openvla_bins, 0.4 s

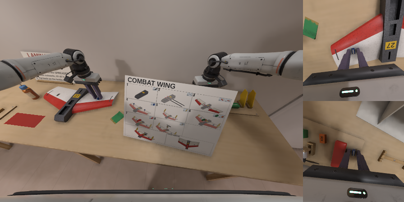R 291 -8 638, 0 66 75, -100 5 -4, 26. L -342 -26 643, 0 66 75, -99 -9 8, 26. Base. Head 0 49. Camera 506, 0 -66 -75

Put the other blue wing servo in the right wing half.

128 128 128 127 128 128 0 128 128 128 128 128 128 51 128 128 128 128 128
